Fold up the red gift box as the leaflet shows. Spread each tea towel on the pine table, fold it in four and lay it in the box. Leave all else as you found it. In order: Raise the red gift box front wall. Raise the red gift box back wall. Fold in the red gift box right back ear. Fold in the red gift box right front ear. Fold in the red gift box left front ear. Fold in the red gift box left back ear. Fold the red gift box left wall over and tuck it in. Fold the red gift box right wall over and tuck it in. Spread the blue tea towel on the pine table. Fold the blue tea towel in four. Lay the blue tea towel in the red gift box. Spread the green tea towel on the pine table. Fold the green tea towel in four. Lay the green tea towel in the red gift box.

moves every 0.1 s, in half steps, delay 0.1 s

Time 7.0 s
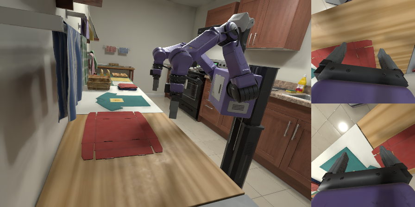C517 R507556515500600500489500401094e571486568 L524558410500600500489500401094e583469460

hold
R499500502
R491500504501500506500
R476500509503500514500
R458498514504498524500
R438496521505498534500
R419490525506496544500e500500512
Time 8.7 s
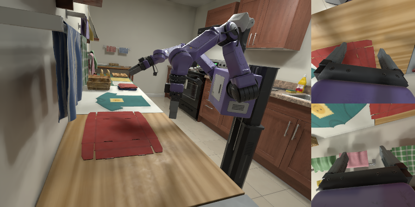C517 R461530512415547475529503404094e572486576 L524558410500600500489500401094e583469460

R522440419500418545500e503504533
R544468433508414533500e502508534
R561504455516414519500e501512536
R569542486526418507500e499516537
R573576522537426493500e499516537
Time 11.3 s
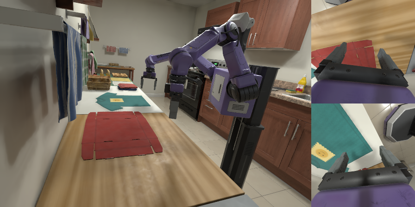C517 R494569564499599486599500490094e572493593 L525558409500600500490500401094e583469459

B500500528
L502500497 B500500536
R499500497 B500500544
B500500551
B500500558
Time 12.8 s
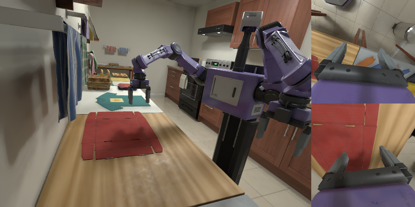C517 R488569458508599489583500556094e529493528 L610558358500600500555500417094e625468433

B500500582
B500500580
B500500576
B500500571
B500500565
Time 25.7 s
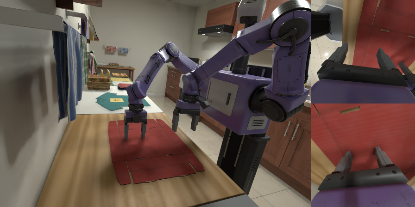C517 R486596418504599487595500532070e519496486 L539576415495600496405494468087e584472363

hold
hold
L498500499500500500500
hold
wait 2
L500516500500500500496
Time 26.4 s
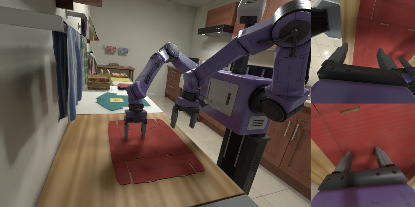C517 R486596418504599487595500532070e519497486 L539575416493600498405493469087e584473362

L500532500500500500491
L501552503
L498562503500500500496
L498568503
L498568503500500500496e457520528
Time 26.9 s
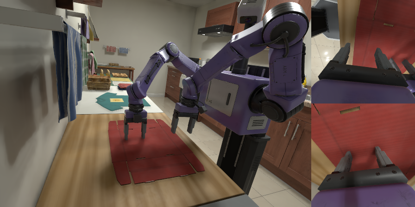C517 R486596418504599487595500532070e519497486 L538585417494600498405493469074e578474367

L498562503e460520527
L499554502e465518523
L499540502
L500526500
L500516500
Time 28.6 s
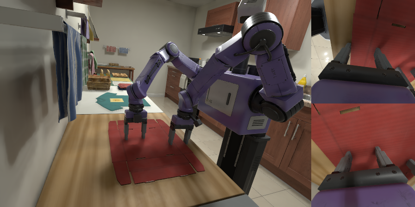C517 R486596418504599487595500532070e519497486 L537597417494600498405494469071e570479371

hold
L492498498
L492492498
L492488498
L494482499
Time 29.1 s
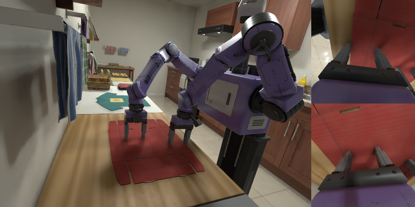C517 R486596418504599487595500532070e519497486 L536596416494600498405494469071e571479371

L491480499
L491478499
L492480498
L492480498
L489480495
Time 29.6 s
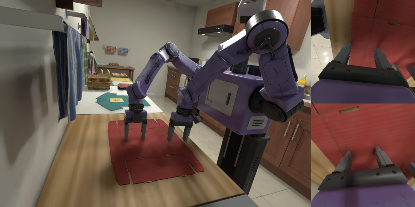C517 R486596418504599487595500532070e519496486 L535592416494600498405493469070e573478369

L489480495
hold
hold
hold
hold
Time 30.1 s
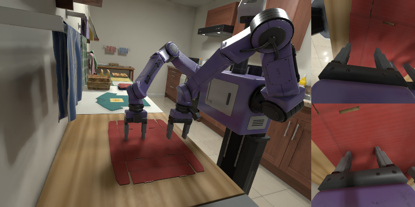C517 R486596418504599487595500532070e519496486 L534589415494600498405493469070e574477368

L498500508500500500504
L497500517500500500508
R501510498 L495502527
R501512498 L495504535501500498504
L496508537
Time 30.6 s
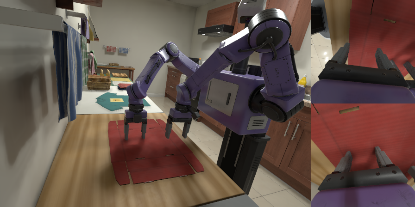C517 R486596418504599487595500532070e519497486 L533589418493600498405493469082e572477371

R501514498 L495512539501500498504
L494518536e477514526
R503516499 L496522530501500498504
L496526521
L497526512
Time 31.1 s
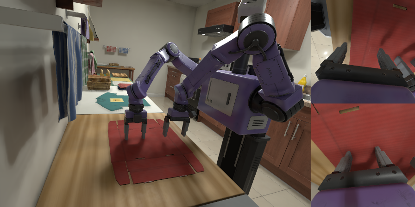C517 R486596418504599487595500532070e519497486 L533592426495600498405494469090e568480376

L497526505
L496522502
L494516499
L492508498
hold
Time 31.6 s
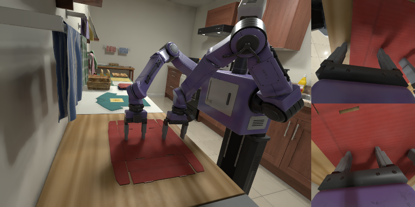C517 R486596418504599487595500532070e519497486 L532597427495600498405495469090e565482378

hold
hold
L497502498
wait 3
L494502499
L490502496
L487502494
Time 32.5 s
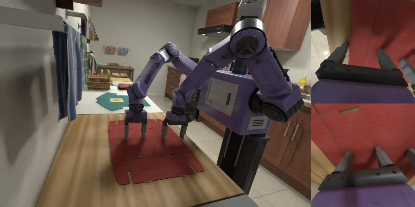C517 R486596418504599487595500532070e519497486 L531597427495600498405495469090e565482377

L486502496
L486502496
L488502497
hold
hold
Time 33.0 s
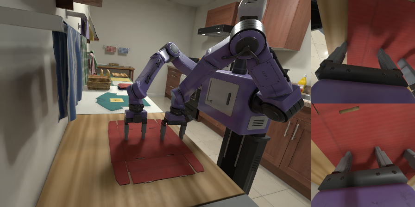C517 R486596418504599487595500532070e519497486 L530597426496600499405496469091e565483377

L488498497
L488496497
L488492497
L488490497
L488490497
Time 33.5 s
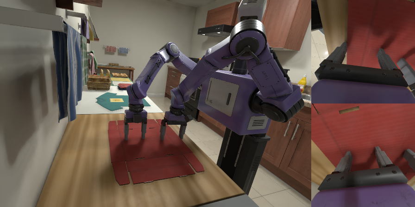C517 R486596418504599487595500532070e519497486 L530596426496600499405496469092e565483376

L488490497
hold
L489494498
R503516499
hold
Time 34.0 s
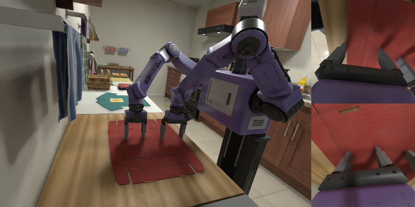C517 R486596418504599487595500532070e519497486 L530595426496600498405496469091e565482376

hold
L489492498
L488488497
L486482496
L486480496
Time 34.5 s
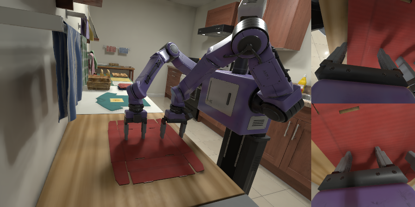C517 R486596418504599487595500531070e519497486 L530594426496600498405495469091e566482376

L483478497
L482476496
L479476496
L477478495
L477480495
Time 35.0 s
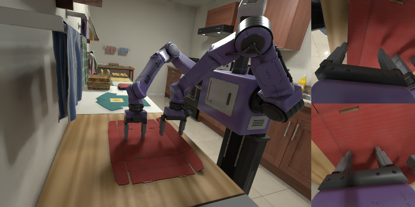C517 R486596417504599487595500531069e519497486 L528590425496600498405496469091e567481374

L475482494
L475484494
L477488495
L480492497
L483496497
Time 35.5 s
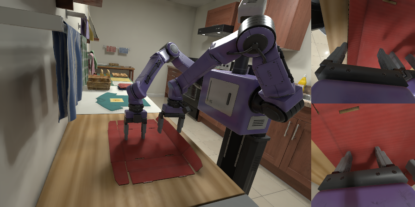C517 R486596417504599487595500531069e519497486 L526587424496600498405496469091e568481373

hold
hold
hold
L485498498500498504500
L482494496499498506500
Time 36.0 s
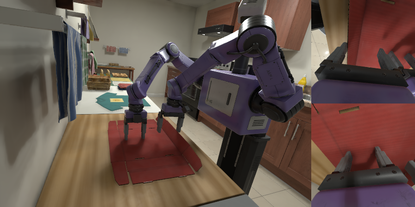C517 R486596417504599487595500531069e519497486 L525586424496600498405496469091e568481372

L477492495498498511500
L475494494497500512489
L477496495496500514500
L482500496495500516487e509488512
L486502496495498516500e509486515
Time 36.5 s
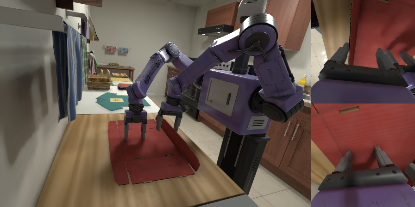C517 R486596417504599487595500531069e519497486 L522585424490599497405489470069e569479374

L490504496496498514487e510486518
L492504498497500512500
L494506499496500510488
L494506499498500508500
L494506499498500508490
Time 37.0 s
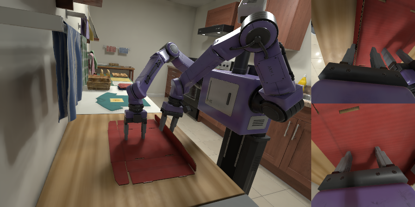C517 R486596417504599487595500531069e519497486 L522585423482598494407482469045e571477377

L494508499
L494508499498500503492
L495510497
hold
L497508498
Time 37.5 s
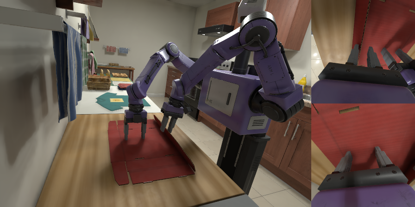C517 R486596417504599487595500531069e519497486 L522586423480598494407479470028e571476378

hold
hold
hold
L502502501501500498500
L508500502502500497500
L514500504501500494500
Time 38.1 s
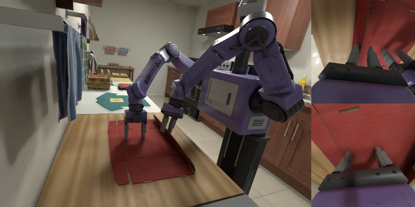C517 R486596417504599487595500531069e519497486 L522587423481598494407480470028e571476378

L517500506502500492500
L519502507502500489500
L519502507505500489500
hold
L505502503
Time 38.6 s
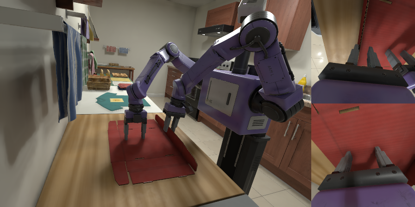C517 R486596417504599487595500531069e519497486 L526586425487599496406487469028e571477376

hold
hold
hold
L506502501
L514502504
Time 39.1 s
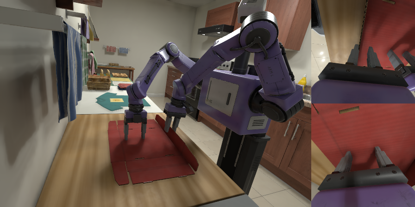C517 R486596417504599487595500531069e519497486 L527587425488599497406488469028e571477376

L520502505
L520502505
hold
L506500501
L502500501
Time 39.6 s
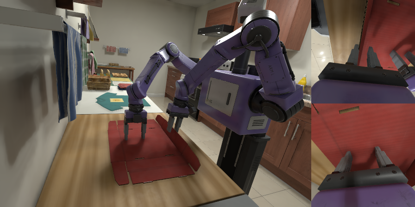C517 R486596417504599487595500531069e519497486 L530587426488599497406487469028e572476377

hold
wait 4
L496502500
hold
hold
hold
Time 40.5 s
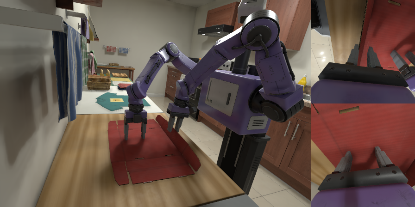C517 R486596417504599487595500531069e519497486 L531587426488599497406488469028e572476377

L488500497
L478500494
L470500491499498502500
L467500489498498503500
L465502488497500505500
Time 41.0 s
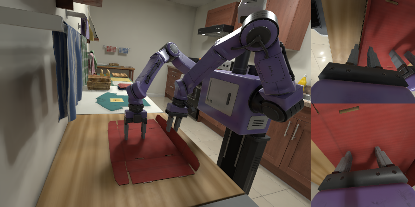C517 R486596417504599487595500531070e519497486 L528587426488599496406487469028e571477377

L465504488497500505500e491508499
L465508488499500506500
L465510488499500506500
L467516489
L469518490
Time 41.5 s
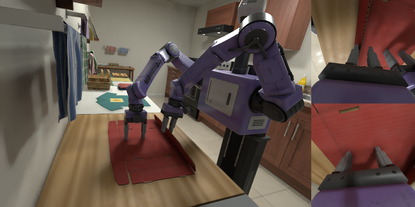C517 R486596417504599487595500531070e519497486 L522587424485599495406484469028e569479376

L473520490
L478520494
L484518495
L489514495
L490514496
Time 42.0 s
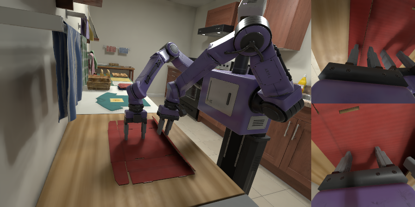C517 R486596417504599487595501531069e519497486 L518590422484599495406483470029e567481377

L490512496
hold
hold
hold
hold
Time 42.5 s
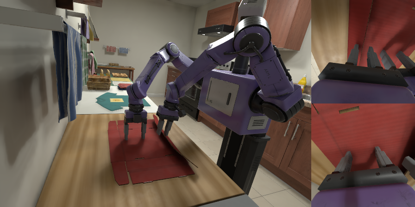C517 R486596417504599487595500532069e519497486 L518590422484599495406484470029e567481377

hold
hold
hold
hold
hold
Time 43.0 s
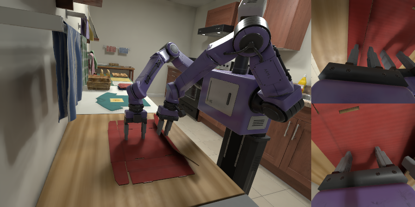C517 R486596417504599487595500532069e519497486 L517590422484599495406484470028e567481377

L498502499
L504496500
L512490503500500500500
L520484505501500498500
L525484509500500496500
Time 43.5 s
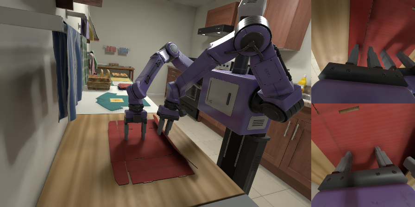C517 R486596417504599487595500532069e519497486 L519589423484599495406483469028e568479377

L530488509501500494500
L530492509501500494500
L531496510501500494500
L529498511
L525500509
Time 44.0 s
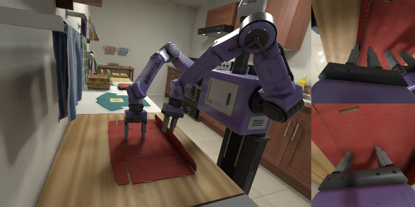C517 R486596417504599487595500532069e519497486 L525587425488599496406487469028e571477376

L517500506
hold
hold
hold
hold
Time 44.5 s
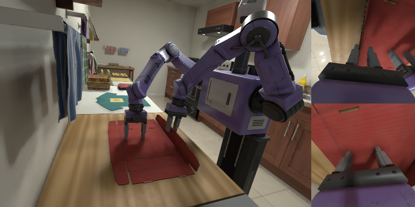C517 R486596417504599487595500532069e519497486 L528586426488599496406488469028e572477377

L508502502500500500503
L516506505500500500504e502498501
L524510507
L525514509
L524516507
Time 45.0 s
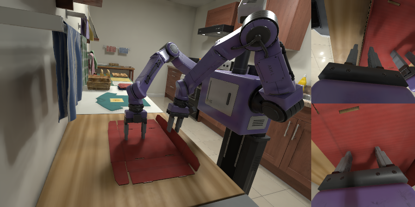C517 R486596417504599487595500532069e519497486 L531588427488599496406488469032e572476378

L521518508
hold
L508508502501500498503
hold
hold
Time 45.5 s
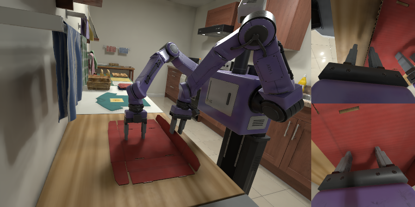C517 R486596417504599487595500532069e519497486 L535590428488599496406488469035e572476379

hold
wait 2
R503508499 L496488500
R501498498503500499500 L496474500503500499500
R496488495 L493458496506500499500
R489476491506500499505 L491450492
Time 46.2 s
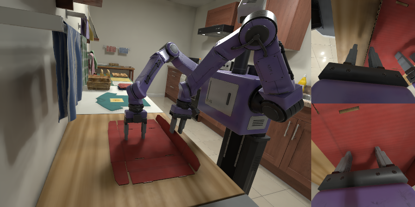C517 R486596417504599488595500532070e519497485 L534587428489599497406489469035e573475377

R481470486506500499500 L484446483507500497500
R474470482507500500505 L476446478507500497509
R467478477507500500500 L467454470508500495500
R462484474507500500505 L458464462508500495508
R458492472507500500500 L449482457508500495500e493526446
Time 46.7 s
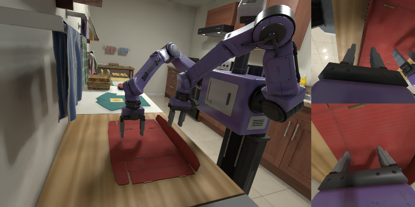C517 R482591414505600492595498531084e519499481 L530577424491600502405492469052e577475366

R458496472509500501504 L447500453507500497508e485534451
R460502473509500501500 L449524457507500497500
R462508474507500500500 L455540463508500498508
R465514476506500501500 L464554471508500498500
R469518481506500501500 L473560479508500498500
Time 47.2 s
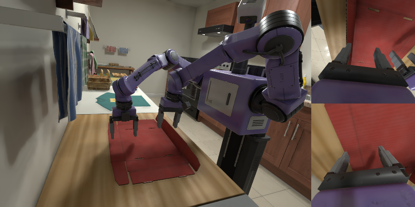C517 R473591409505600498595495531088e519510472 L520579415493600508405496469068e573483358

R476522485 L482560487507500497500
R485524491504500500503 L489558491506500499500
R493522493 L493552496506500499500
R497518498 L497546498506500499503
R498514499 L498536499
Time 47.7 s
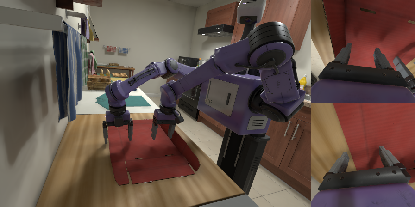C517 R469595406505600501595495531091e520518467 L516591413495599512405499469069e567490356

R500512500 L500526500
R500508500 L500522500
L500518500
L500518500
L500516500
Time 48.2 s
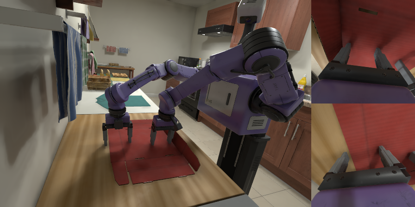C517 R469597406505600501595495531091e519519466 L516596413496599513405500469071e565492357

L500516500
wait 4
R497502501
R496504500
hold
hold
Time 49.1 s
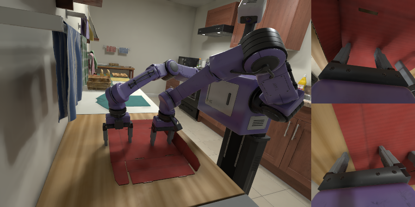C517 R469597406505600501595495531091e519519466 L516596413496599513405500469071e565492357

hold
R502504501
R509502505
R513502506
R513502506
R512502503
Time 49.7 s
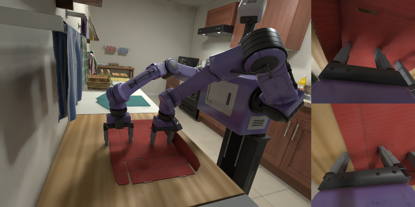C517 R471597407504600501595496531091e519516468 L516596413496599513405500469071e565492357

R508502502
hold
R508502502
R506500501
R506496501
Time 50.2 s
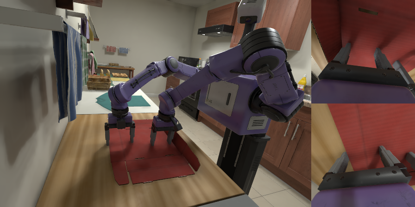C517 R471597407504600501595496531093e519515468 L516596413496599513405500469071e565492357

R507494500
R507492500
R507492500
R507490500
R509486501
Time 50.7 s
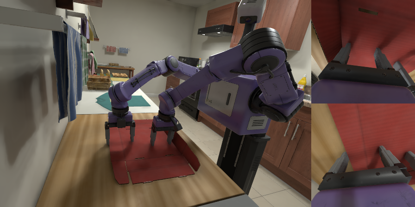C517 R471595407504600501595496531093e519514468 L516596413496599513405500469071e565492357

R511484502
R511482502
R512482503499498497497
R508482502501500498500
R506484501
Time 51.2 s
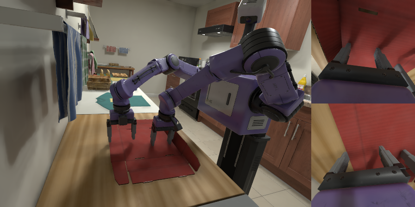C517 R473592408504600501595496531090e520510470 L516596413496599513405500469071e565492357

R506486501501500498500
R509484501
R510486504
R510488504
R510490504
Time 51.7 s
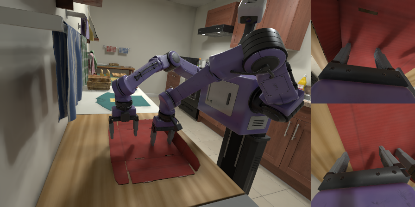C517 R475588408505600501595495531090e521507471 L516596413496599513405500469071e565492357

R510492504
hold
R502498501
hold
hold
